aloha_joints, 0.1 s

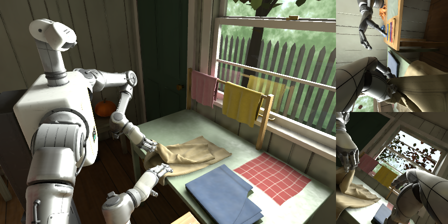R joints -12 58 -54 130 -87 -31 113, 354 -130 952, 64 39 -67, 57 35 74, 99, tips 9 -7 134, 25 108 136, 7 109 136, -12 109 132. L joints 55 60 -125 141 -46 -66 44, 380 129 934, 76 6 -64, -9 100 -2, 0, tips 19 -51 131, 27 -64 136, 5 -60 135, -11 -56 132. Torso joints 797. Base. Camera 218 -732 1598, 25 85 -46, 96 -29 -2
[0.964, 1.054, -2.177, 2.469, -0.811, -1.147, 0.764, 0.00, 0.019, -0.051, 0.131, 0.027, -0.064, 0.136, 0.005, -0.060, 0.135, -0.011, -0.056, 0.132, -0.209, 1.020, -0.935, 2.278, -1.514, -0.549, 1.967, 0.95, 0.009, -0.007, 0.134, 0.025, 0.108, 0.136, 0.007, 0.109, 0.136, -0.012, 0.109, 0.132, 0.797, 0.000, 0.000, 0.000]

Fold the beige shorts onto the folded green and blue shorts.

[1.014, 0.991, -2.190, 2.456, -0.708, -1.131, 0.700, 0.00, 0.022, -0.081, 0.113, 0.021, -0.038, 0.124, 0.006, -0.050, 0.129, -0.011, -0.057, 0.132, -0.209, 1.020, -0.935, 2.275, -1.518, -0.548, 1.973, 0.95, 0.010, -0.006, 0.134, 0.025, 0.108, 0.136, 0.006, 0.108, 0.135, -0.012, 0.109, 0.132, 0.798, 0.000, 0.000, -0.001]
